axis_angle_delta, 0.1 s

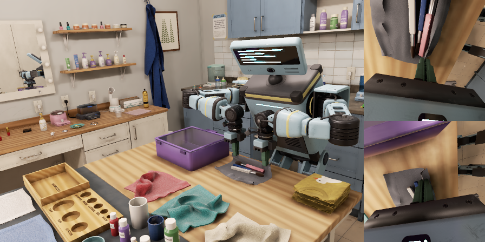R 373 -58 57, -3 -1 -100, -100 2 3, 2. L 376 116 58, -1 0 -100, -100 2 1, 2. Base. Camera 1397 817 619, -60 -75 -27, -77 64 -7

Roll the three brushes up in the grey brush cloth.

right position: 0.8 0.0 -0.1; rotation: 0.03 1.00 0.00 2.0; gripper: 0.1
left position: 0.6 0.0 -0.1; rotation: 0.03 1.00 0.00 2.0; gripper: 0.2
base: 0.0 0.0 0.0
